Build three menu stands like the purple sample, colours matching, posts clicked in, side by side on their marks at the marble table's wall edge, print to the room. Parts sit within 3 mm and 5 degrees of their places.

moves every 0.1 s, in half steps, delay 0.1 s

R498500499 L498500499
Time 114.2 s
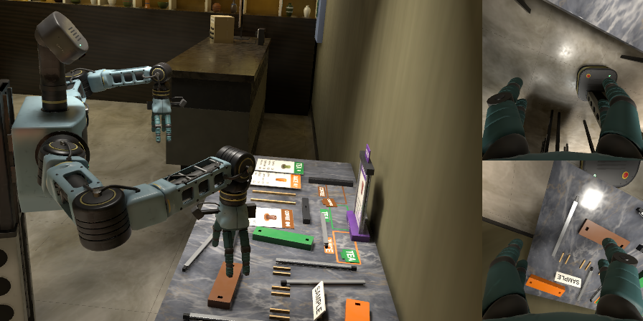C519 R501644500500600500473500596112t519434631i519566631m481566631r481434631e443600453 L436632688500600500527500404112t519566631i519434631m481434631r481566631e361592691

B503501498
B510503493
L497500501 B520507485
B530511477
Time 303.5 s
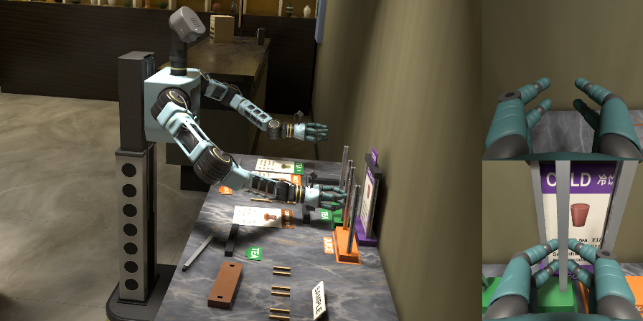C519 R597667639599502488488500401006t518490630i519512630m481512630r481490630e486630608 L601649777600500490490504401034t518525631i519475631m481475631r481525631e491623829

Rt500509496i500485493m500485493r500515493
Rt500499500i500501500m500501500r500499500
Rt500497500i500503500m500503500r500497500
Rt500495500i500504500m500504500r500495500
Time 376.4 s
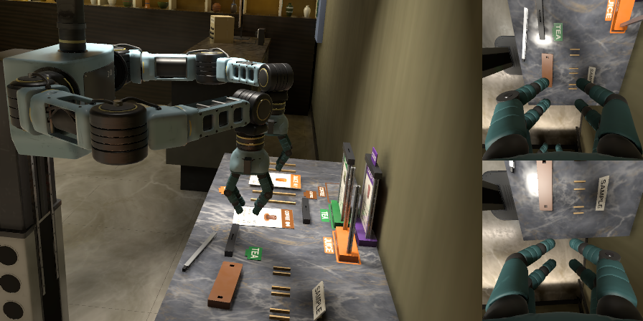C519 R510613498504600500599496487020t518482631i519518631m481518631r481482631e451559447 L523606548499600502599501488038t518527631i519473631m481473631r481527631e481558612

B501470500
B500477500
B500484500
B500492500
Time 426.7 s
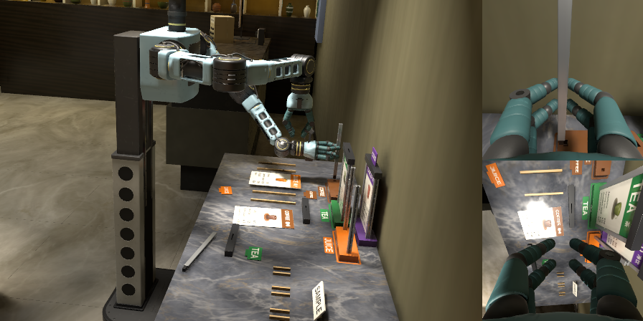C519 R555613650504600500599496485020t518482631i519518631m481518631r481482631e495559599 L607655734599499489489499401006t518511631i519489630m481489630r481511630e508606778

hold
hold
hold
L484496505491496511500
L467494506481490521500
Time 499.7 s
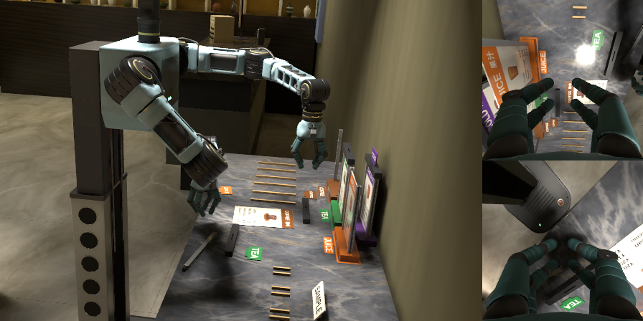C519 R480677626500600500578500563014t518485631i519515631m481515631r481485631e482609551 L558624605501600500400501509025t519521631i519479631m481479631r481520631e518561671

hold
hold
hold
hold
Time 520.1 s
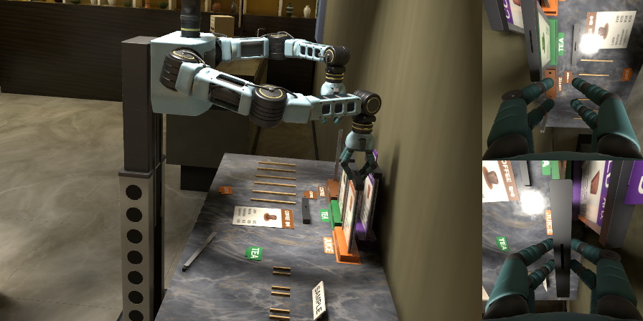C519 R595630603500600500599500490020t519481630i519517631m481518631r481481631e522575578 L586608678501600500400501509025t519521631i519479631m481479631r481521631e540555740

Rt500493500i500509500m500508500r500492500
Rt500491500i500509500m500509500r500491500
Rt500495500m500506500r500494500
Ri500503500r500498500
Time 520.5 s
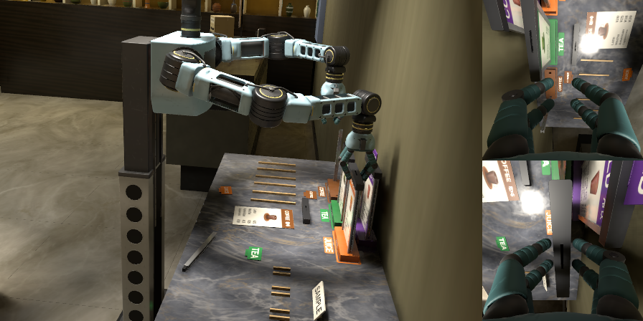C519 R595630603500600499599500490036t519473631i519525631m481525631r481474631e522575578 L586608678501600500400501509025t519521631i519479631m481479631r481521631e540555740

R496494500
R496486500t500500501
R496476500
R496466500
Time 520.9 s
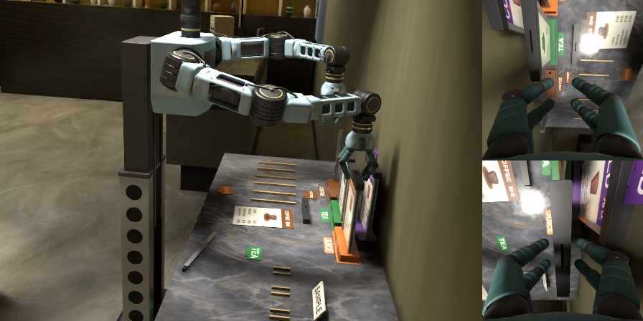C519 R595629603500600499599499490038t519473631i519527631m481527631r481473631e522574578 L586608678501600500400501509025t519521631i519479631m481479631r481521631e540555740

R497460501
R497456501
R497462501
hold
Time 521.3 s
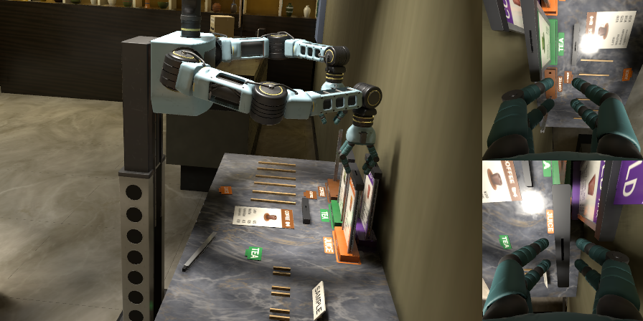C519 R595623603501600499599499490039t519472631i519527631m481527631r481473631e522572577 L586608678501600500400501509025t519521631i519479631m481479631r481521631e540555740

R496488500
hold
hold
hold
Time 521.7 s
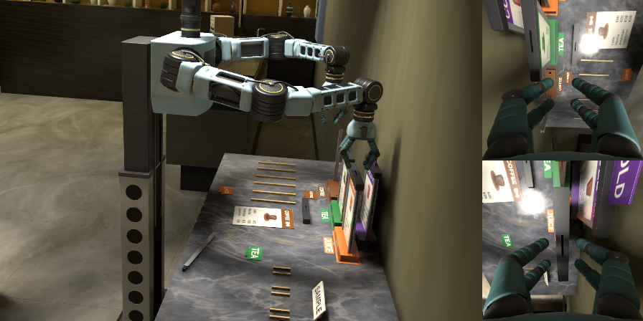C519 R595621603500600499599499490039t519472631i519527631m481527631r481473631e522571577 L586608678501600500400501509025t519521631i519479631m481479631r481521631e540555740

B499500500
B492500500
B479500500
B464499500
B451499500
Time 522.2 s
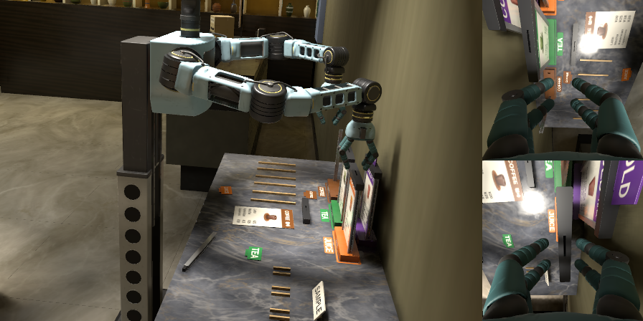C519 R591622603500600499599500490039t519472631i519527631m481527631r481473631e514571577 L582609678500600500400500509025t519521631i519479631m481479631r481521631e533554741

B442499500
B438499500
B438499500
B443499500
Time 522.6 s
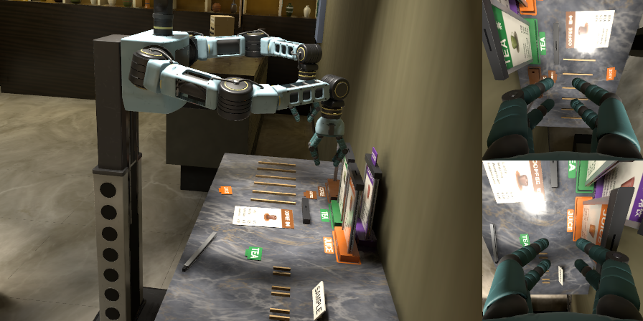C519 R565621606501600499599499490039t519472631i519527631m481527631r481473631e490571580 L556607681501600500400501509025t519521631i519479631m481479631r481521631e508555744

B451499500
B464499500
B478500500
hold
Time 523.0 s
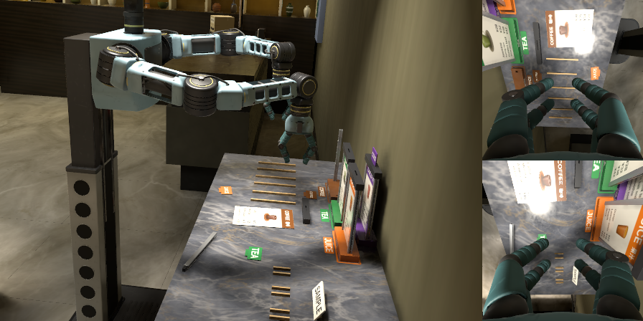C519 R546621608501600499599499490039t519472631i519527631m481527631r481473631e474571583 L537608683501600500400501509025t519521631i519479631m481479631r481521631e492555745

hold
hold
hold
hold
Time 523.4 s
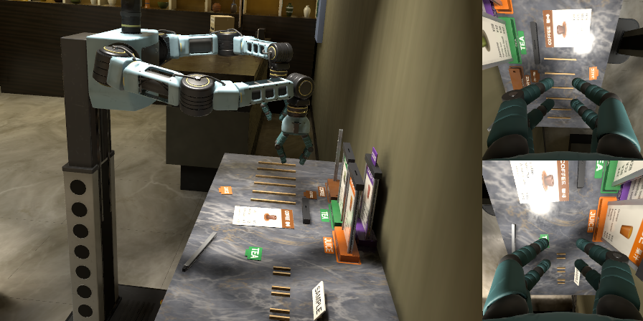C519 R548622608500600499599500490039t519472631i519527631m481527631r481473631e474571583 L539609683501600500400501509025t519521631i519479631m481479631r481521631e492555745

hold
hold
hold
hold
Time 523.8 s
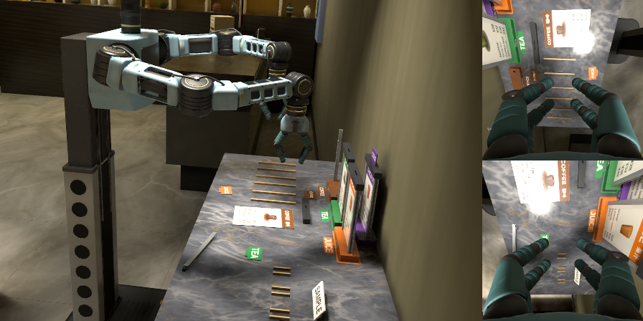C519 R546621608501600499599499490039t519472631i519527631m481527631r481473631e474571583 L537608683501600500400501509025t519521631i519479631m481479631r481521631e492555746

hold
hold
hold
R470514492501506503500t500502500i500499500m500499500r500502500
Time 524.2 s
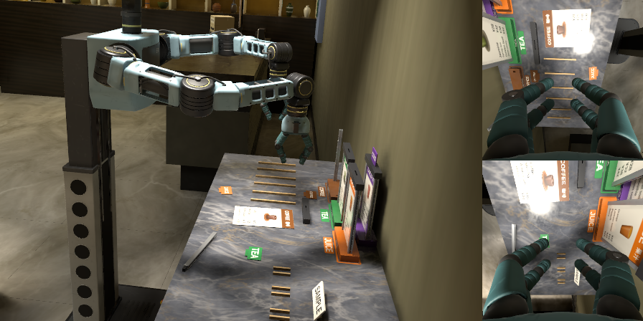C519 R546621608500600499599500490039t519472631i519527631m481527631r481473631e474571583 L538608683501600500400501509025t519521631i519479631m481479631r481521631e492555746

R445534483500512504500t500509498i500489498m500489498r500512497
R411558471502518505500t500504500i500496500m500496500r500504500
R386574461502520505500t500509498i500487497m500487497r500513497
R371584455502518505500t500499501i500502501m500502501r500498501
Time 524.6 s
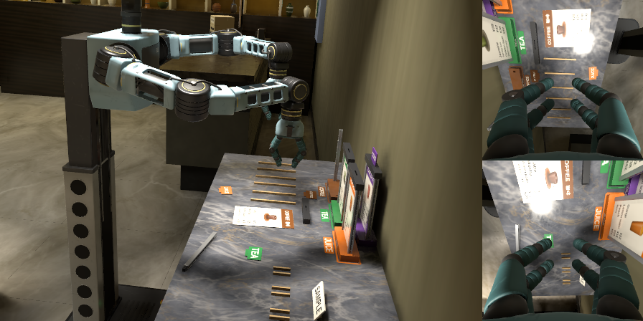C519 R538627606499600500599501484027t519478631i519521630m481521630r481479630e467576572 L538608683501600500400501509025t519521631i519479631m481479631r481521631e492555746

R363590453500516504500r500497501
R363592455500514504500
R362594457501512503500
R362594457501512503500i500501500
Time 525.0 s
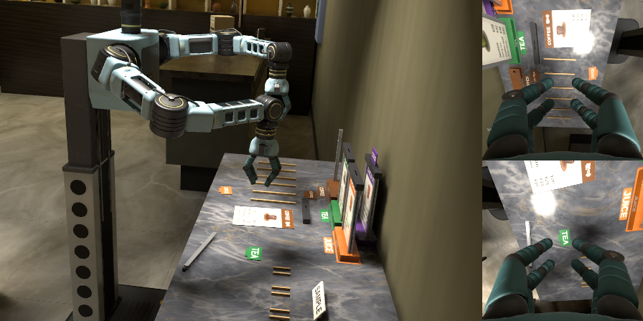C519 R518641599497600500597502475029t519478631i519523631m481522631r481478631e452582558 L537608683501600500400501509025t519521631i519479631m481479631r481521631e492555746

R361594454500510500500
R361594454500510500500
R364590456501508498500
R381580463501506498500
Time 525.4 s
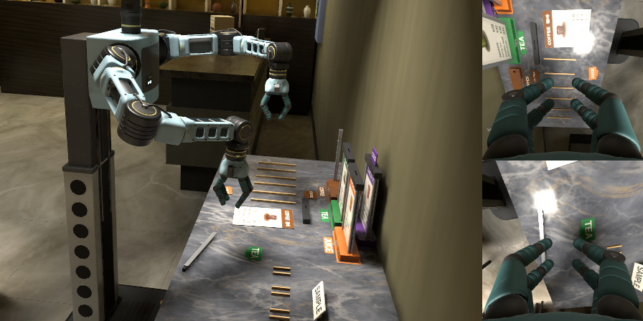C519 R497656592498600500595502470029t519478631i519523631m481523631r481478631e435583548 L538608683501600500400501509025t519521631i519479631m481479631r481521631e492555746

R403566468499506497500
R430548477
R452532484499504497500
R470518492
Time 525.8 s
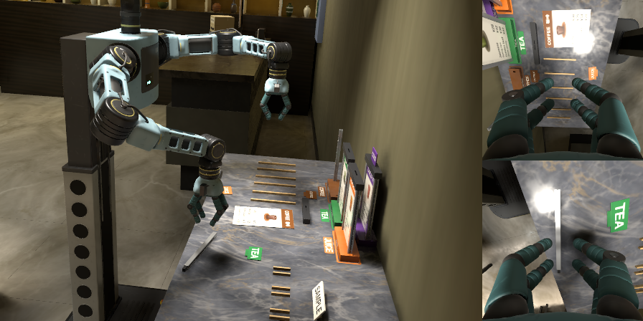C519 R482666587500600500594500467029t519477631i519523631m481523631r481477631e425581545 L537608683501600500400501509025t519521631i519479631m481479631r481521631e492555745

hold
R491504500
hold
hold
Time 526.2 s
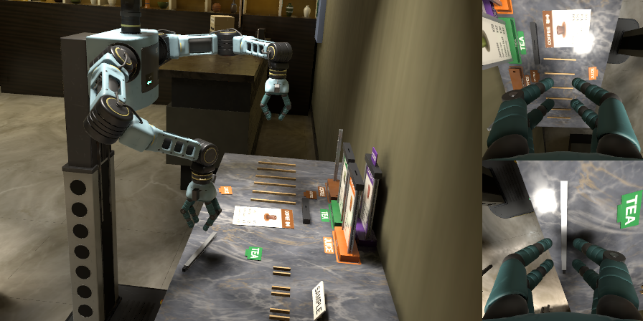C519 R480668586500600500594500466029t519477631i519523631m481523631r481477631e424580545 L538608683501600500400501509025t519521631i519479631m481479631r481521631e492555745

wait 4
R501498503
hold
hold
hold
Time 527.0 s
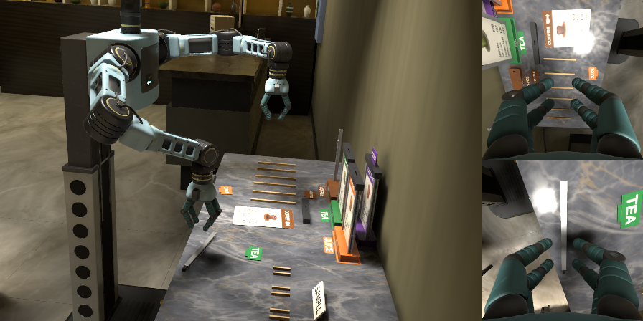C519 R480668586500600500594500466029t519477631i519523631m481523631r481477631e424580545 L538608683501600500400501509025t519521631i519479631m481479631r481521631e492555745

hold
R494528490
R492558477
R490584465
R489590462
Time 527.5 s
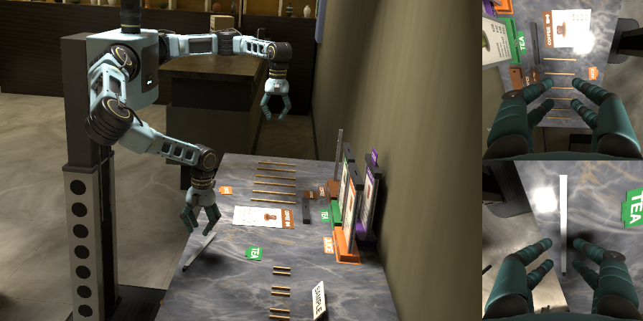C519 R479675583500600500594500466029t519477631i519523631m481523631r481477631e424582545 L538608683501600500400501509025t519521631i519479631m481479631r481521631e492555745

R491584472
R494572485
R496552495
R498534499
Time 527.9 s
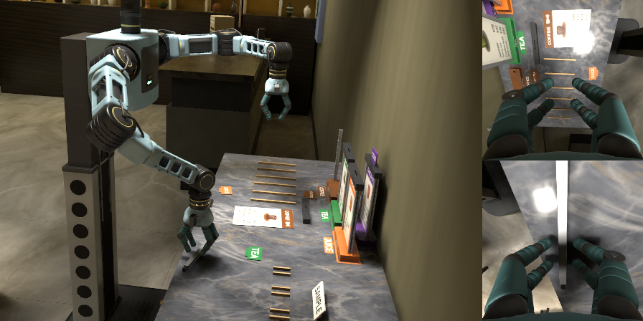C519 R478687579500600500594500466029t519477631i519523631m481523631r481477631e425587547 L538608683501600500400501509025t519521631i519479631m481479631r481521631e492555745

R498518499
R499508502
hold
Rt500505500i500495500m500495500r500505500
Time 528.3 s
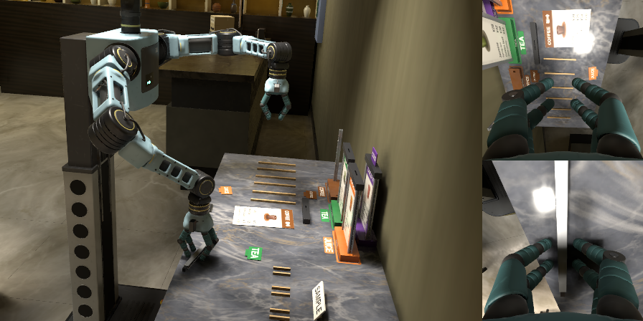C519 R478689579500600500594500466029t519478631i519523631m481523631r481478631e426588548 L537608683501600500400501509025t519521631i519479631m481479631r481521631e492555745

hold
Rt500505500r500505500
Rt500506500i500495500m500495500r500505500
Ri500496500m500495500r500505500
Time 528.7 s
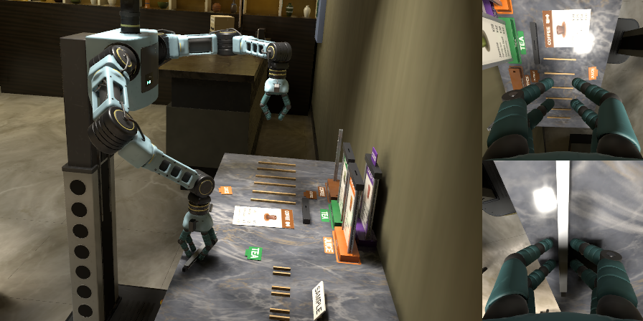C519 R478689580500600500594500466022t519479632i519518631m481518631r481483631e426588548 L537608683501600500400501509025t519521631i519479631m481479631r481521631e492555745

Rt500506499i500495500m500495500r500505500
Rt500507499i500495500m500495500r500505500
Ri500495500m500495500r500505500
Rt500505500i500498500m500500501r500501500
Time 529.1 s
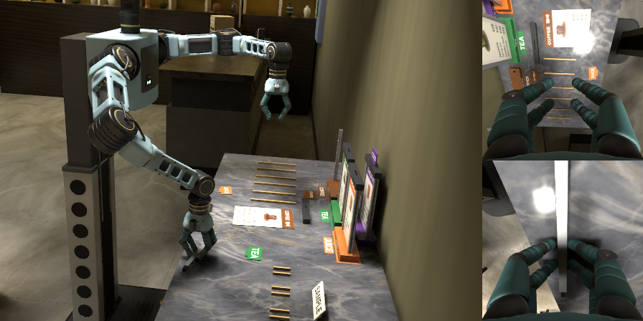C519 R478689579500600500594500466012t519486631i519513631m481514631r481486632e426588548 L538608683501600500400501509025t519521631i519479631m481479631r481521631e492555745

Rt500506498i500490496m500490496r500511496
Rt500519490i500471483m500470482r500531482
Rt500530480i500457465m500456464r500544464
R497502501t500532477i500454458m500454458r500546458
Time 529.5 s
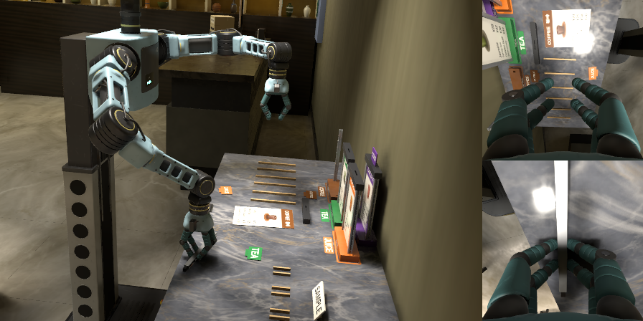C519 R479689579500600500594500466007t519488630i519512630m481512630r481488630e426588548 L538608683501600500400501509025t519521631i519479631m481479631r481521631e492555745

R497492501t500531478i500455459m500455459r500545459
R496478500t500530479r500545460
R497456501m500455459
R499438502
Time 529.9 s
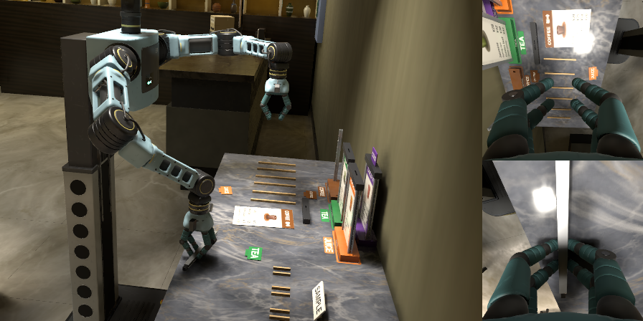C519 R478687579500600500594500466006t519489629i519512630m481511630r481489630e425587547 L538608683501600500400501509025t519521631i519479631m481479631r481521631e492555745

R499446502
hold
hold
hold
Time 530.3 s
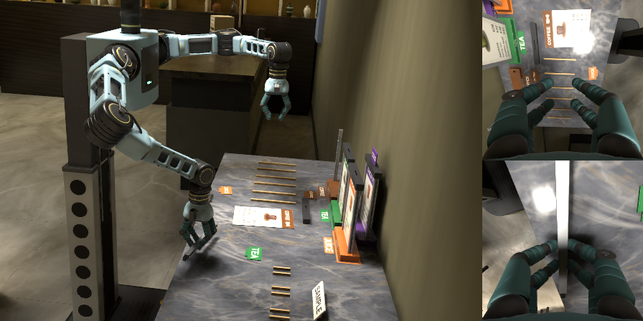C519 R478680579500600500594500466006t519489629i519512630m481511630r481489630e424584546 L537608683501600500400501509025t519521631i519479631m481479631r481521631e492555745

hold
R499480518500496500500
R502458538500490500500
R505432560500486500500
R507414577500484500500
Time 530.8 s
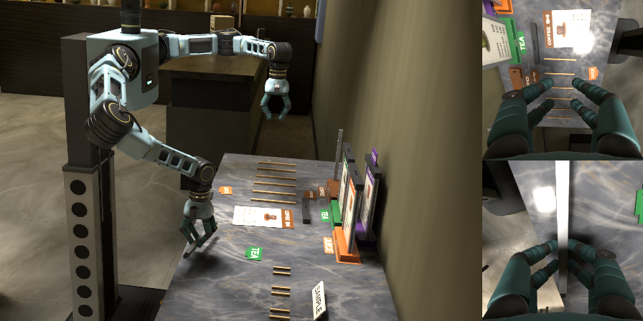C519 R479677582500600500595500469006t519489629i519512630m481511630r481489630e424583545 L538608683501600500400501509025t519521631i519479631m481479631r481521631e492555745

R508404587500484500500
R510400593500484500500
R509398594500484500500
R510400593500484500500
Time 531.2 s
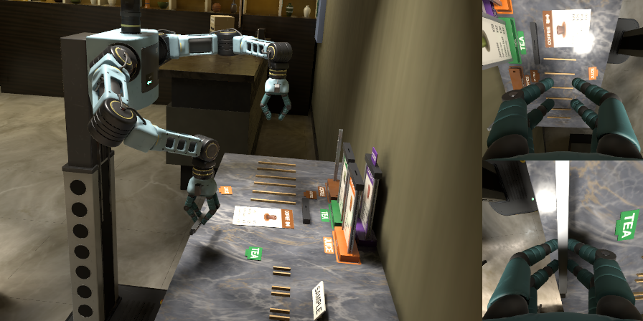C519 R480662595500600500597500477006t519489629i519512630m481511630r481489630e428582546 L538608683501600500400501509025t519521631i519479631m481479631r481521631e492555745

R508412580500484500500
R505432565502484501500
R503456540
hold
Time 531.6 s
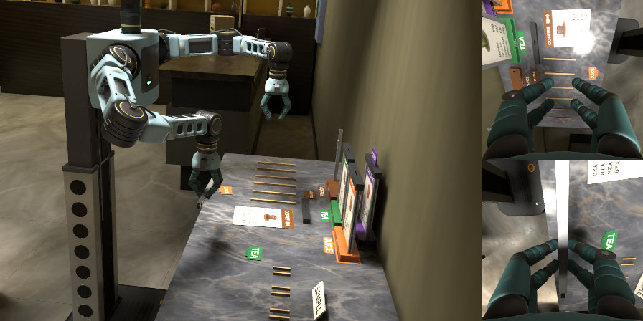C519 R482649607500600500599500486006t519489629i519512630m481511630r481489630e434583549 L538608683501600500400501509025t519521631i519479631m481479631r481521631e492555745

R498490508500498500500t500529480i500455458m500455458r500544461
hold
hold
hold
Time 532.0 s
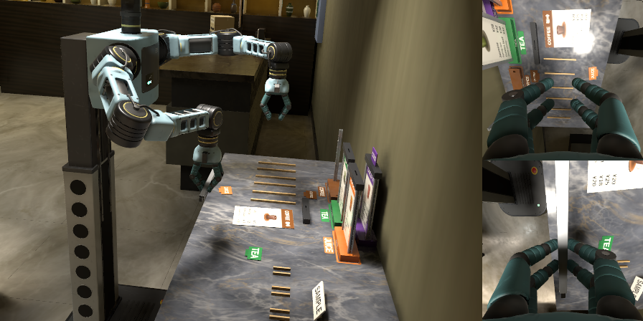C519 R482648609500600500599500487006t519489629i519511630m481511630r481489630e435584549 L538608683501600500400501509025t519521631i519479631m481479631r481521631e492555745

B501502500
B506508500
B512518500
B519528500
